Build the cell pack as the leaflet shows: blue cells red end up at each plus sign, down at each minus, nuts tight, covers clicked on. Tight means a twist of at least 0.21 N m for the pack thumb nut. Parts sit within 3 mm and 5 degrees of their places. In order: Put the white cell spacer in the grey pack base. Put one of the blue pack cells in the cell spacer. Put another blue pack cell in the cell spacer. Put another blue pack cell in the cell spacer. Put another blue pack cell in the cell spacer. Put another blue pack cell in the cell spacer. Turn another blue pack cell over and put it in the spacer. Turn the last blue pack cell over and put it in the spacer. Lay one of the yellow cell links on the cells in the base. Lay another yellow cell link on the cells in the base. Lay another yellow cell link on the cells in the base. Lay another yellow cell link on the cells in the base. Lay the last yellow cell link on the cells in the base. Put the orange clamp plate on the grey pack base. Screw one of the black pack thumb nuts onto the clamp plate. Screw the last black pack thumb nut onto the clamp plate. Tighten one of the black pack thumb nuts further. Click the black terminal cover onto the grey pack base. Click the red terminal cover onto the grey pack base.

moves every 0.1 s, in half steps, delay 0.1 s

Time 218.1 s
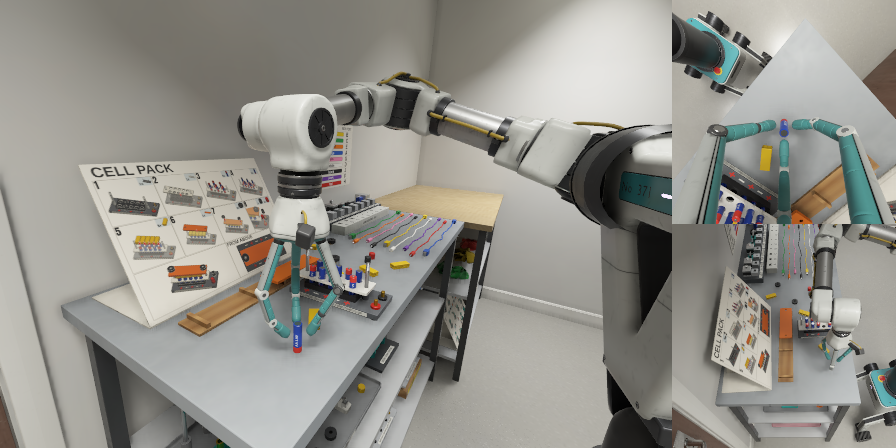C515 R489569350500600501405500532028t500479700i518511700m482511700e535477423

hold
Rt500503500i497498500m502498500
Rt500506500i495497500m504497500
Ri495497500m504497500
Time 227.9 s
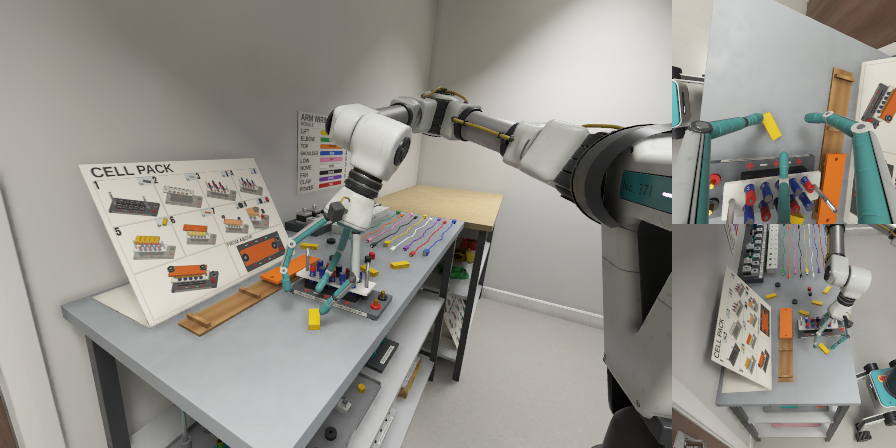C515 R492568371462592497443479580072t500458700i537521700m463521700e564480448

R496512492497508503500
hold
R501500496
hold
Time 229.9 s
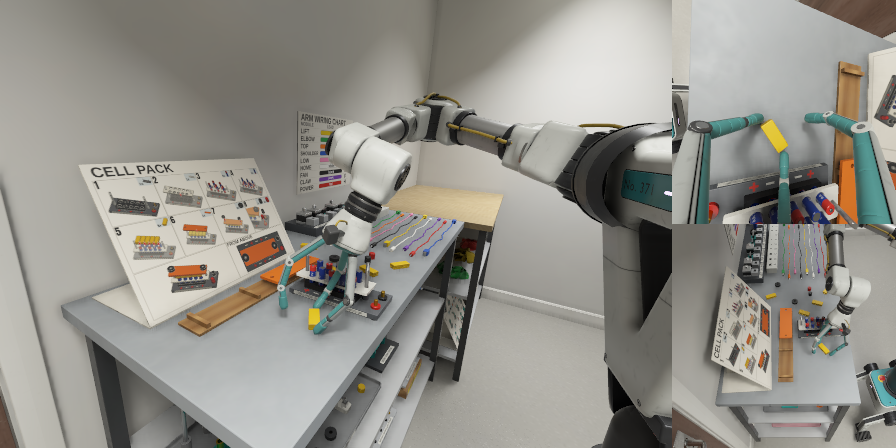C515 R491576370460591497448480583069t500459699i536521700m465521700e560483447

Ri494496499m506496499
Rt500508499i490494498m509494498
Rm509494498
Rt500508499i493496499m508494499
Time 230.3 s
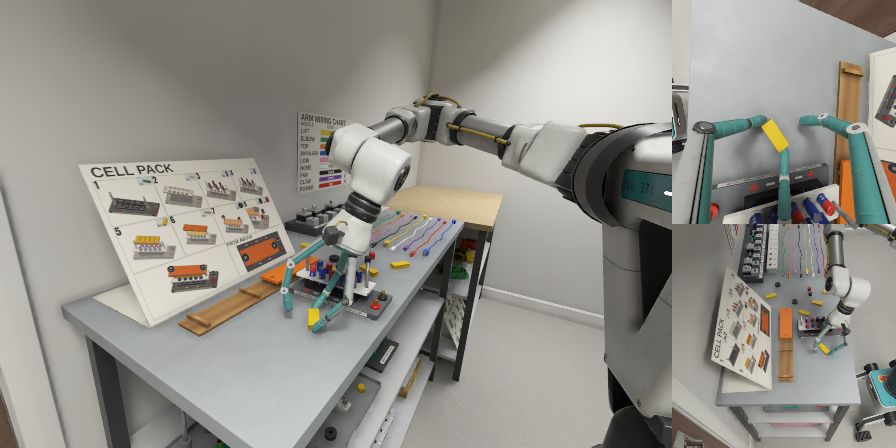C515 R491577370460591497448480583053t500465699i525514698m471519699e560484447

Rt500508499i496498500m508492499
hold
Rm507491498
hold
R501494498
R501474498
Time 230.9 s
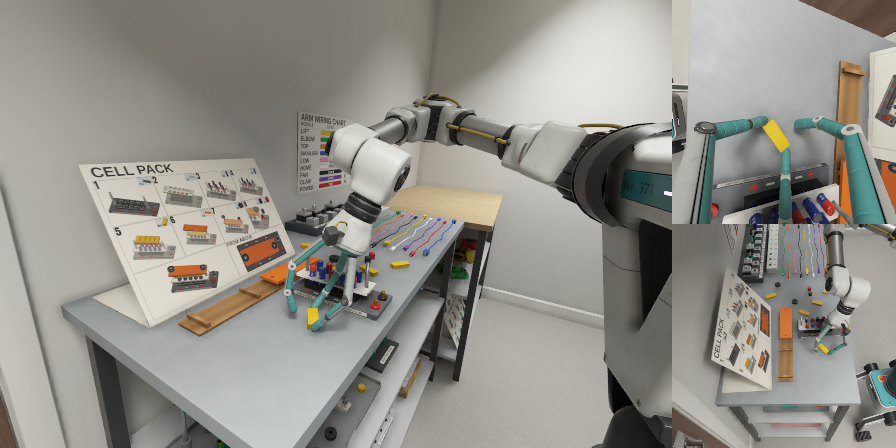C515 R491577370460591497448480583049t500466699i521512698m472519699e560483447

R504450501500502500500m506490498
R516422517500516500500
R531408541500532500500e560458516
R548410569500552500500e577456522
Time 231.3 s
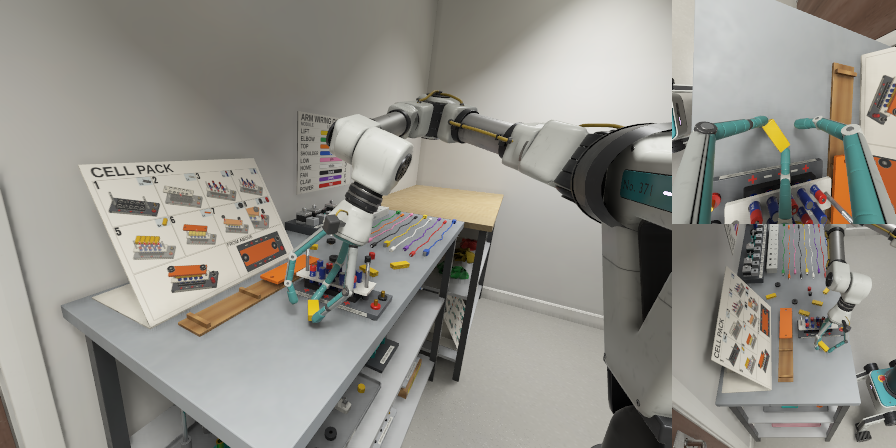C515 R491571371460591498449480584049t500466699i521512698m472519699e562481447

R563424588500566500500e587464525
R565446593500570500500
R559466585500566500500
R543488564502550501500
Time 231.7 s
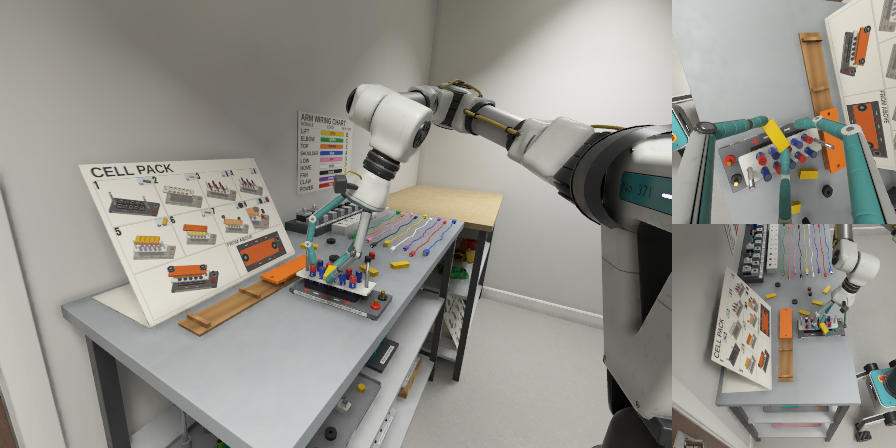C515 R501558387461591512483480597049t500466699i521512698m472519699e577474452

R527502542503534499500
R514506521
hold
hold
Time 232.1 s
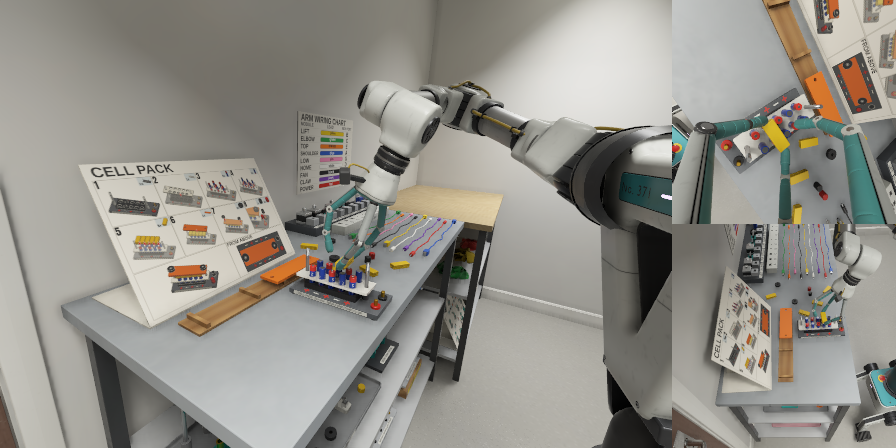C515 R506558395464591519501480598049t500466699i521512698m472519699e580475453

hold
hold
R501498496
Rm506489498
hold
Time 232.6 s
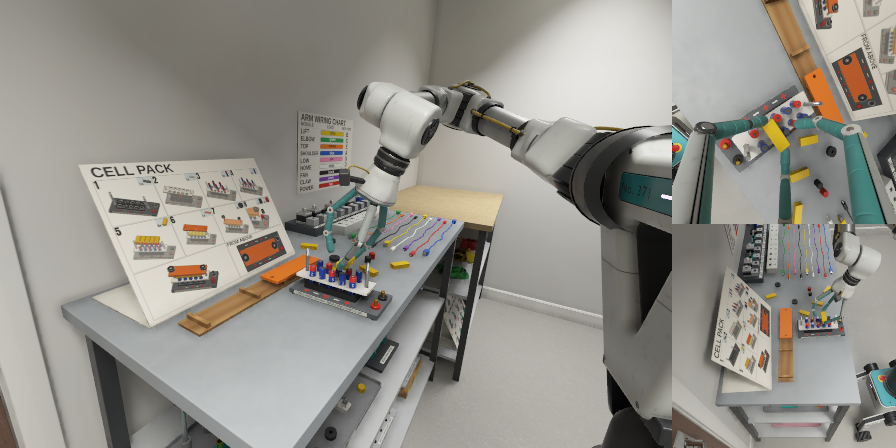C515 R506558395464591520501479598049t500466699i521512698m472519699e580475453

hold
R501498496
R502500494498502499500
R502500494498504499500
R502502494499504497500
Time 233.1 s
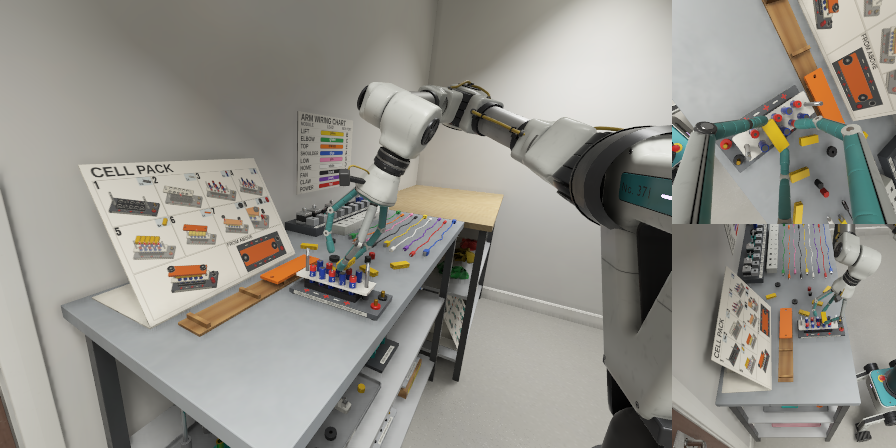C515 R506558395465592519502480598049t500466699i521512698m471518699e580475453

R502504494499504497500
R501506496
R501510496
R501512496
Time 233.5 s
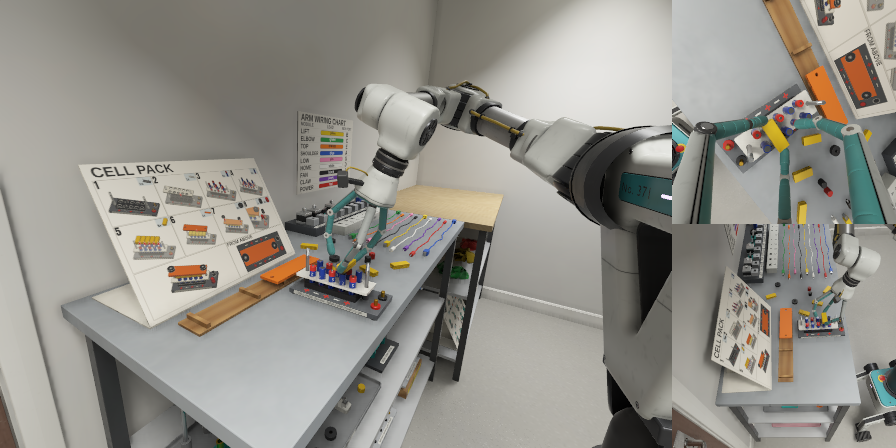C515 R506559394466592519504481598049t500466699i521512698m471518699e579475452

R501514496
R501514496
R501510498
hold
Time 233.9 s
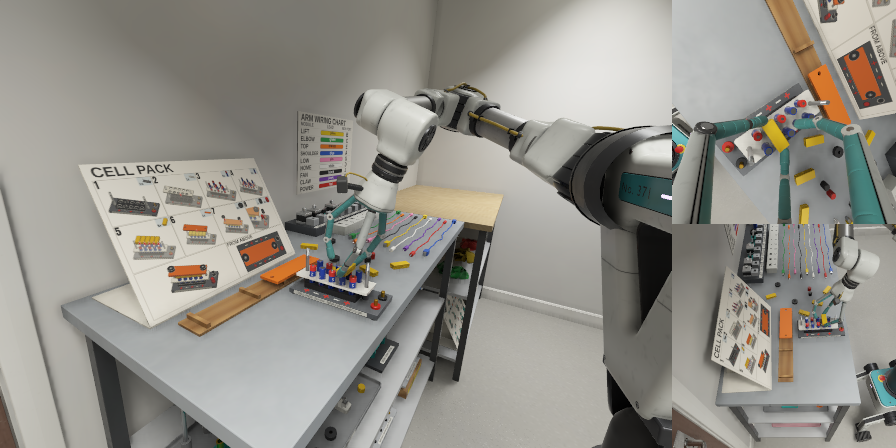C515 R506561394466592519504481598049t500466699i521512698m471518699e578476452

hold
R501500496
hold
hold
Rt500505500m505492499
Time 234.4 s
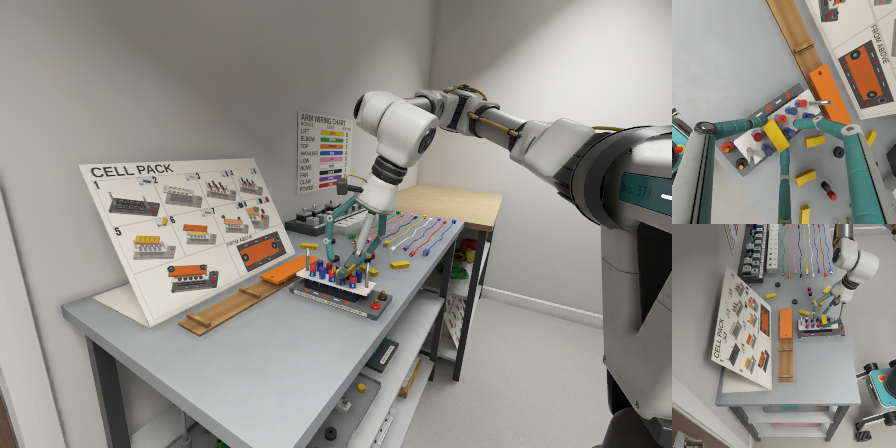C515 R506562394466592519504481598049t500466699i521512698m471518699e578476452

Rt500502500m502497500
Rt500499500m499500500
Ri501501500m499500500
Rt500498500i502501500m498500500
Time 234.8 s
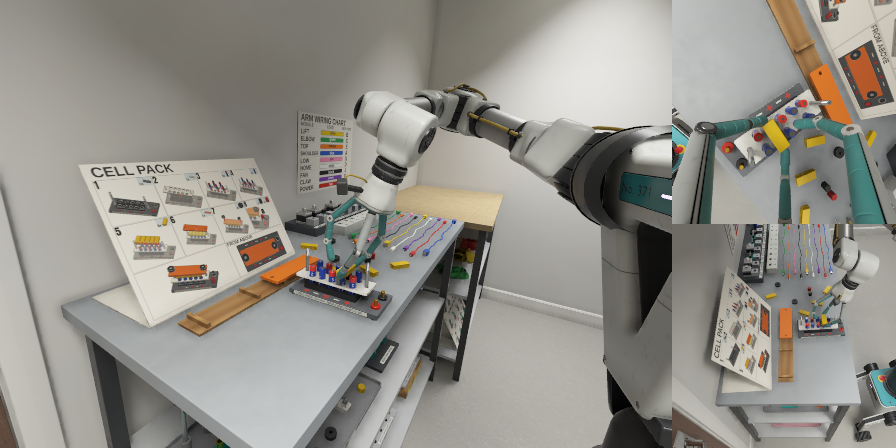C515 R506562394466592519504481598050t500465699i521512698m471519700e578476452

Rt500498500i503502500m498500500
Rt500494500i507504501m495502500
Rt500493500i512507501m493503500
Rt500496500i511506501m496501500
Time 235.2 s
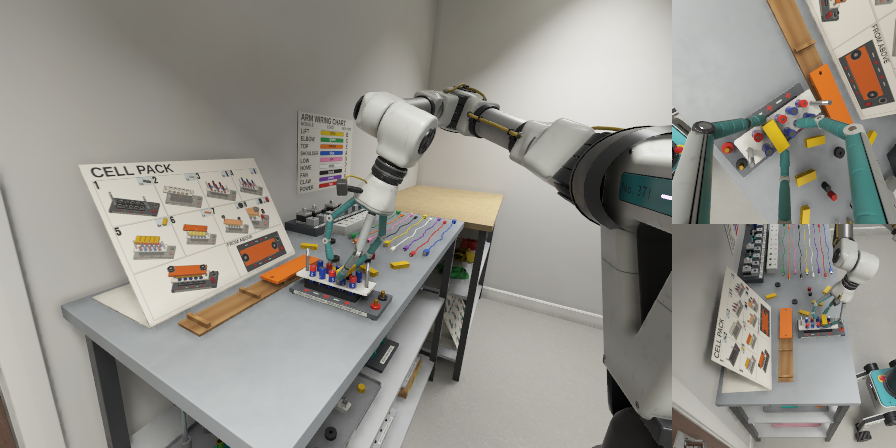C515 R506562394466592519504481598058t500461699i525515698m468520699e577477452

hold
Ri503501500
hold
hold
R503474499e518490503
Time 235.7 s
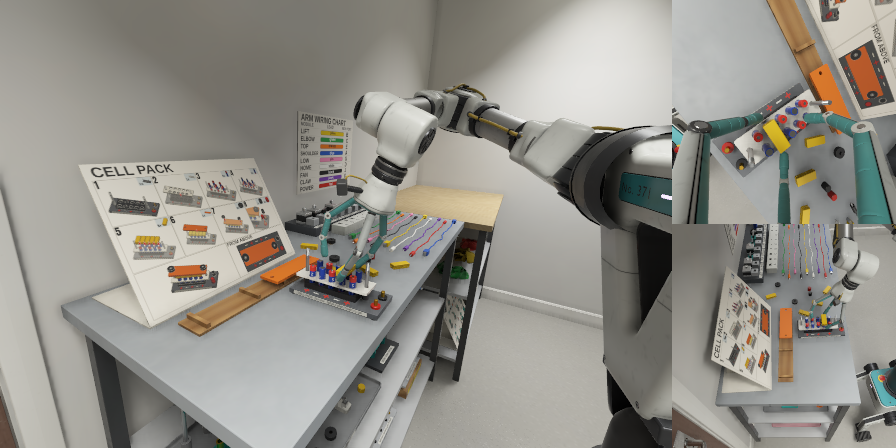C515 R506562394466592519504481598072t500457699i536521699m463521699e577476452

R507452504498498499500
R524442524492492493500
R548452548484484485500
R573476581472476475500
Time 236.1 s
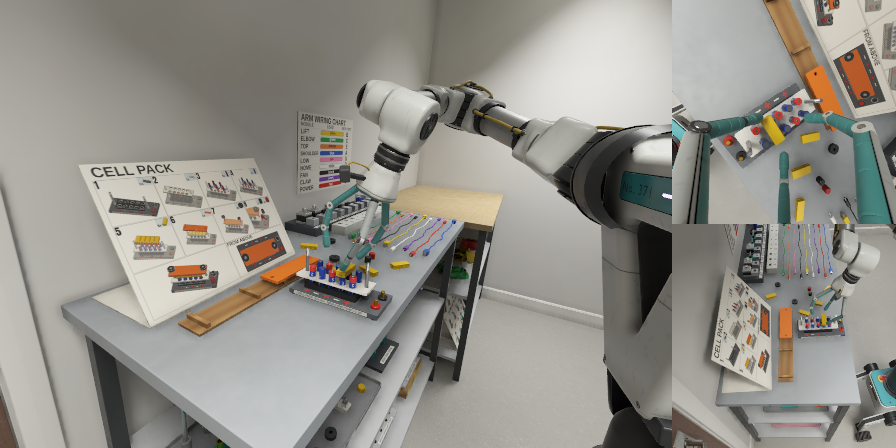C515 R508556396468593517501483598072t500457699i536521699m463521699e582475453

R593498604466468469500
R604518616461464465500
R608532619459462464500
R606542617459462464500
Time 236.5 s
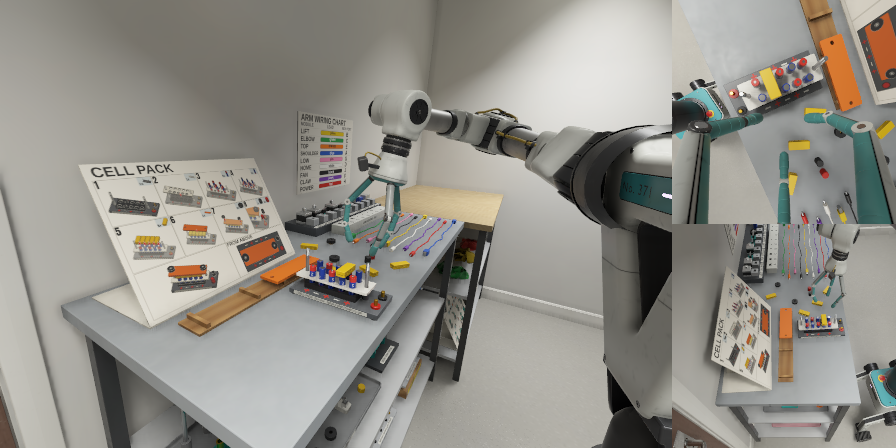C515 R526557413485599491481506598072t500457699i536521699m463521699e614494461

R603548613461464465500
R597552605463466465500
R588552594468468469500
R568548571476476476500
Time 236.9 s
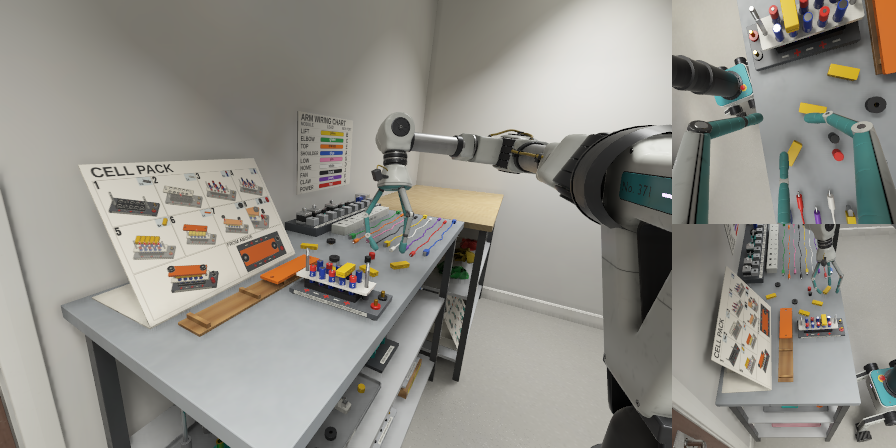C515 R543565430507595469466532589072t500457699i536521699m463521699e626503460

R545538545484484485500
R525524522
hold
R504502501501498498500
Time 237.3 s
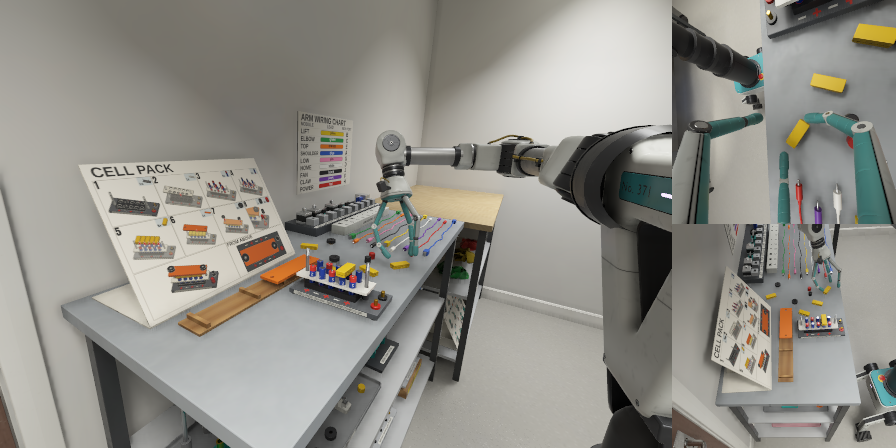C515 R549570435516591462463541583072t500457699i536521699m463521699e627505460

hold
hold
R501498496
hold
hold
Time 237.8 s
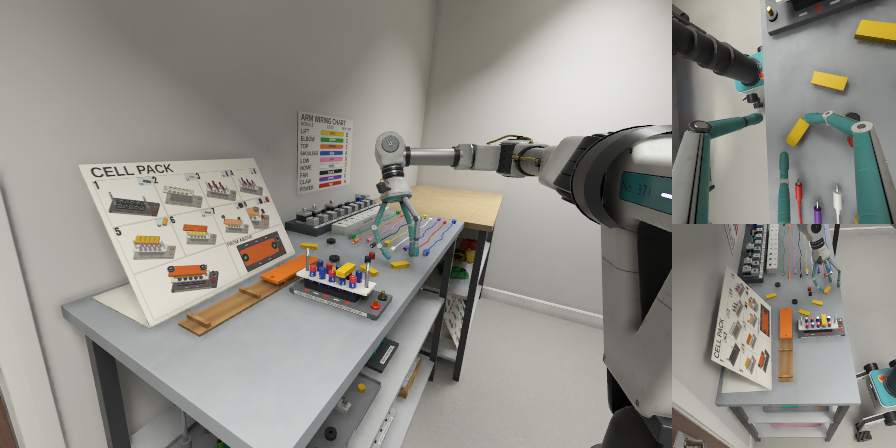C515 R549570435517591463462541583072t500457699i536521699m463521699e627505460

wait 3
R499512497
R498524499
R498534499
R499534497
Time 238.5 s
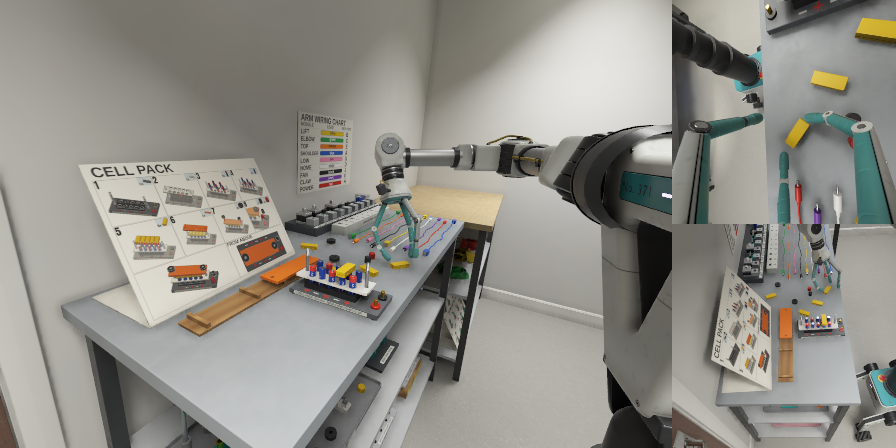C515 R549572435517591463462541583072t500457699i536521699m463521699e626505460

R501524496
R501512496
hold
hold
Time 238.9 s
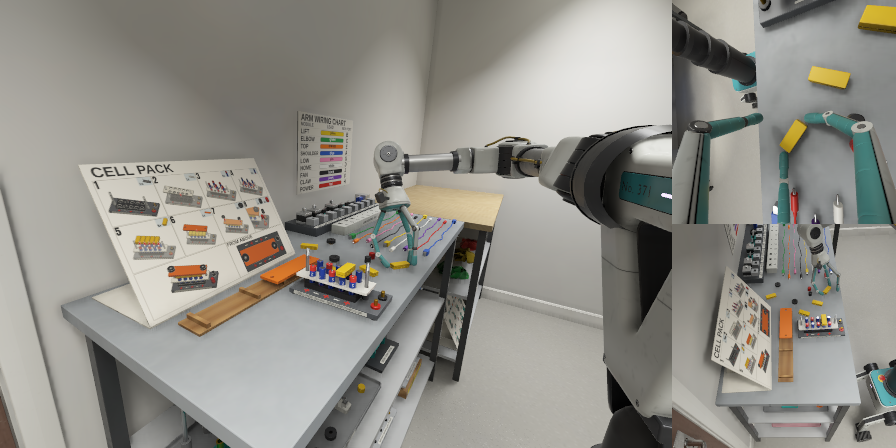C515 R549576435517591463462541583072t500457699i536521699m463521699e626506460

Rt500503500i498499500m502499500
Rt500508500i493496500m507497500
Rt500502500i498499500m503499500
Rt500506499i492496499m508496499
R501498498t500507499i490495499m510495499
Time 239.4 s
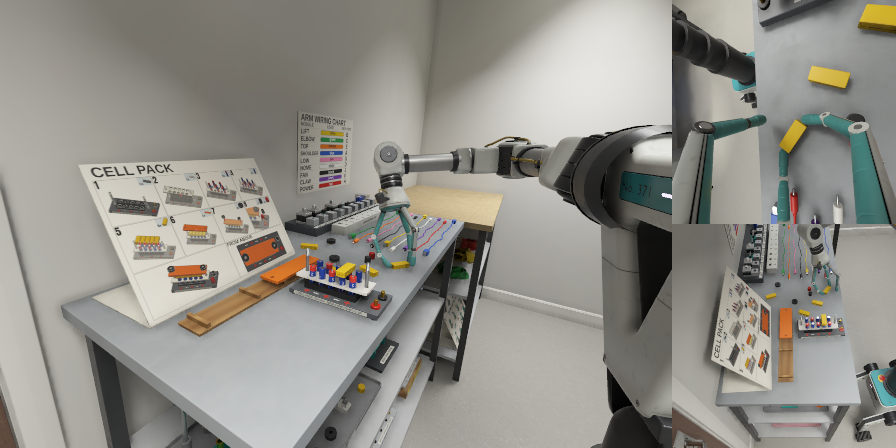C515 R549577435517591463462541583062t500462699i532518699m468518699e626506460

Ri491495499
Rt500504500i491497499m509497499
hold
hold
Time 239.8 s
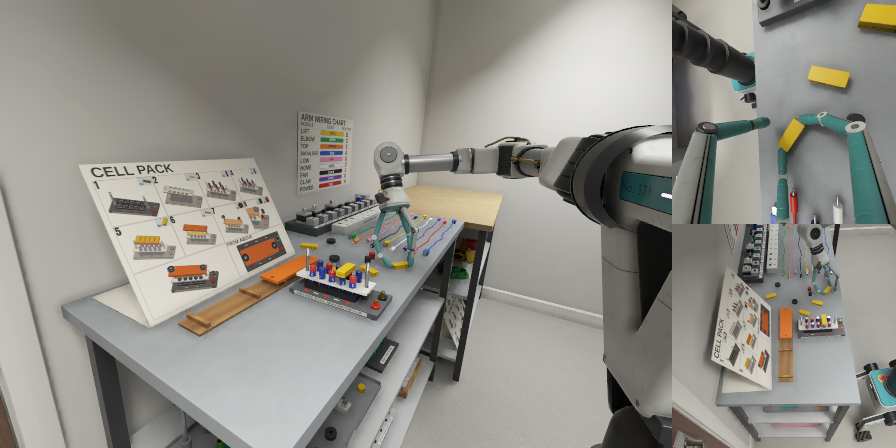C515 R549577436517591463462541583052t500470699i530514699m470515699e626506460

hold
R499478496t500498501i497502500m503501500
R495460490500498500500i496502500m504502500
R475444473502490501500
R454438452501480498500t500499500i495501500m506501500
